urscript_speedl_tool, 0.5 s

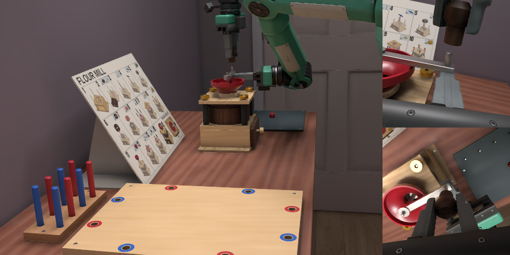R 118 188 1554, 0 100 0, 57 0 82, 28. L 121 263 1555, -99 1 16, 16 0 99, 0. Base. Camera 1253, -1 26 96, 100 6 0

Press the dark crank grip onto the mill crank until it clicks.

speedl(in_tool([-0.003, -0.001, 0.025, 0.00, 0.00, 0.00]), a=5) # right
rq_move(255) # right
speedl(in_tool([0.000, 0.000, 0.000, 0.00, 0.00, 0.00]), a=5) # left
rq_move(255) # left
set_base([0.000, 0.000, 0.000])
